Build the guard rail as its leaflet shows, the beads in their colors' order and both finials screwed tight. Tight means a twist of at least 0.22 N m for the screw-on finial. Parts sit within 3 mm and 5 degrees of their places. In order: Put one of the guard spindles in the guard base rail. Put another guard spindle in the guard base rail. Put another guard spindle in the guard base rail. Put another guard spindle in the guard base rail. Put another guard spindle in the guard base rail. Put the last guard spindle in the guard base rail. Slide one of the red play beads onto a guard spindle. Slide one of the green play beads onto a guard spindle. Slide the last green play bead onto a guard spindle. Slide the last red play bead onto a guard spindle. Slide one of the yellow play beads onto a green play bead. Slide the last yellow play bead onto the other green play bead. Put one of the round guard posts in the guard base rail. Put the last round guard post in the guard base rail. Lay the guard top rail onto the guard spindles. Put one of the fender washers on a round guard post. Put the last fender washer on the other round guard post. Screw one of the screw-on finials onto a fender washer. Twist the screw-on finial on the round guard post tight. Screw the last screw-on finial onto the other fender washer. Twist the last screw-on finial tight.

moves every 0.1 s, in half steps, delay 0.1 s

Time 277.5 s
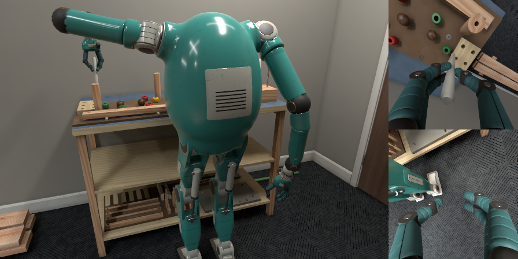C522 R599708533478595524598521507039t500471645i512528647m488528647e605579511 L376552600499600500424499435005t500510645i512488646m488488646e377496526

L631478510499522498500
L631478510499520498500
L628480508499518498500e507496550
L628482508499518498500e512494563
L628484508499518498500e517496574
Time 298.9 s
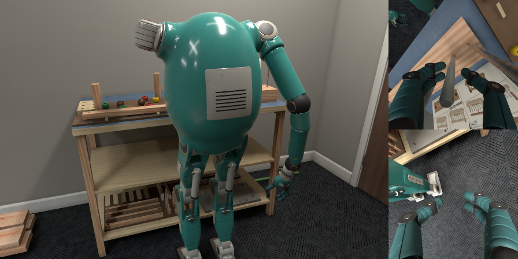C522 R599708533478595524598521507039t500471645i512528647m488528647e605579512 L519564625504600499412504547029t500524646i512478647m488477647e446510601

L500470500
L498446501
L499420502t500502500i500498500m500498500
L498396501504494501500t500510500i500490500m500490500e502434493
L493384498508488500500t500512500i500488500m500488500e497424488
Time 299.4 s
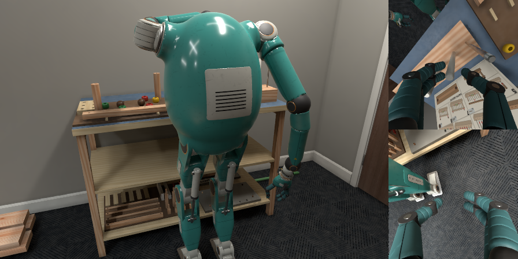C522 R599708533478595524598521507039t500471645i512528647m488528647e605579512 L518547625504600501411504546034t500526646i512475647m488475647e446500601

L472394497515480500500
L445416496518474499500
L414454495520472499500
L391492495520472499500
L383524495518476499500
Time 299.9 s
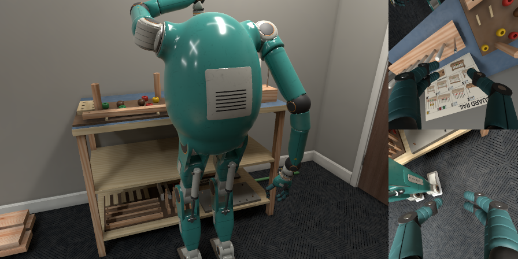C522 R599708533478595524598521507039t500471645i512528647m488528647e605579512 L501529624503598519403499524053t500536646i512466647m488465647e429490594

L383542495515480500500
L387556494513482501500e398532448
L391564495511486501500e404536440
L393568495509488502500e411540434
L394568497508488500500
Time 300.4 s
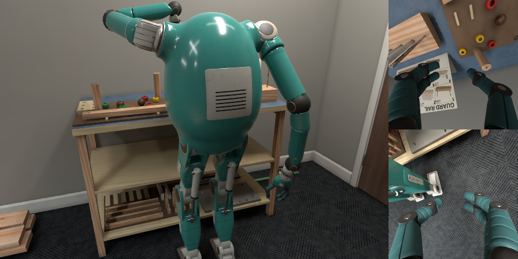C522 R599708533478594524598521507039t500471645i512528647m488528647e605579512 L471544623500595531400497509053t500536646i512466647m488465647e402499579

L394572498508488500500
L395572500508488500500
L398574504510486499500
L399576508513484501500
L405578514515480500500
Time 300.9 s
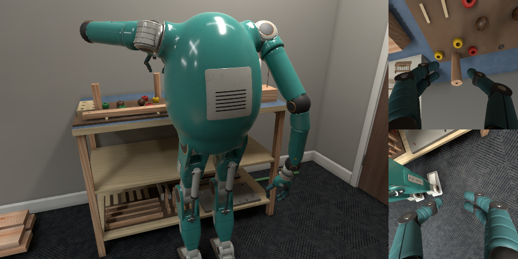C522 R599708533478595524598521507039t500471645i512528647m488528647e605579512 L442564624496592539400497496053t500536646i512466647m488465647e384510558

L411580523516478500500
L431578536516478500500
L455572551516480500500
L476570552515484500500
L487568545511486501500
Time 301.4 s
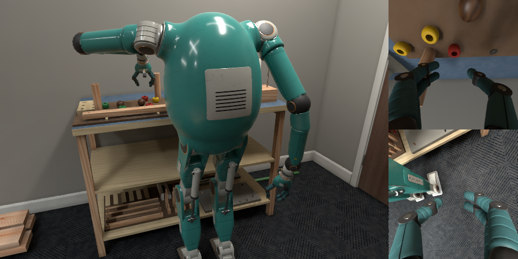C522 R599708533478595524598521507039t500471645i512528647m488528647e605579512 L425584635488586550403499478053t500536646i512466647m488465647e382523552

L495552528508490500500e513532517
L499532511e506516509
L501514502
L500508500
hold
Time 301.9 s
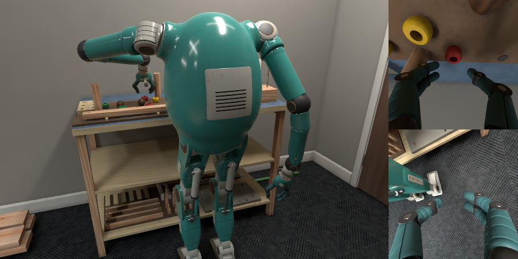C522 R599708533478595524598521507039t500471645i512528647m488528647e605579512 L424592638486584552404500473053t500536646i512466647m488465647e383528554

hold
hold
L502514499
L502528499500498500500
L500540500
L500540500
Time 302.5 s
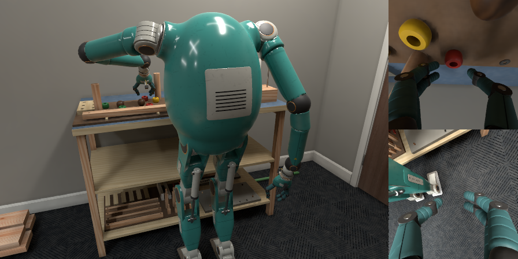C522 R599708533478595524598521507039t500471645i512528647m488528647e605579512 L425598638485584552404500472053t500536646i512466647m488465647e384531555

L500532500
L500518500
L500508500
L500504500
hold
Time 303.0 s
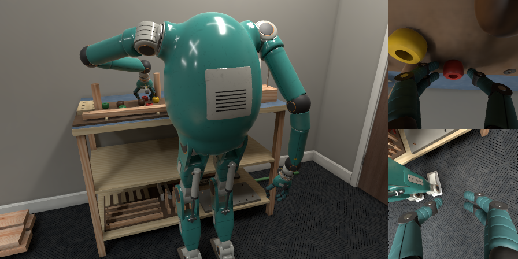C522 R599708533478595524598521507039t500471645i512528647m488528647e605579512 L425602638485584552404500473053t500536646i512466647m488465647e385534555

Lt500496500i500505500m500505500
Lt500495500
Lt500495500i500506500m500506500
Lt500494500i500506500m500506500
Lt500494500i500506500m500506500
Lt500494500i500506500m500506500
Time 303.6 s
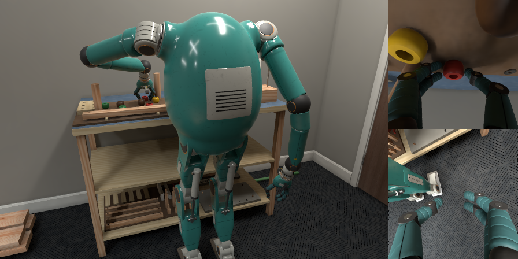C522 R599708533478595524598521507039t500471645i512528647m488528647e605579512 L425602638485584552404500473039t500528646i512472647m488473647e385534554

Lt500494500i500506500m500506500
Lt500494500i500506500m500506500
Lt500498499i500502499m500502499
Lt500495498i500504498m500504498
Lt500492497i500506498m500506498
Lt500490497i500508498m500507498
Lt500493498i500505499m500505499
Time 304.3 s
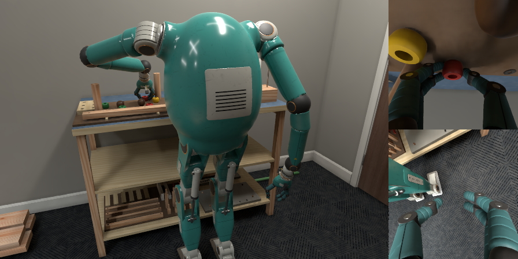C522 R599708533478595524598521507039t500471645i512528647m488528647e605579512 L425603638485584552404500472031t500524645i512475646m488477647e385534554

L500498500
L500488500
L500474500
L500452500
L500430500
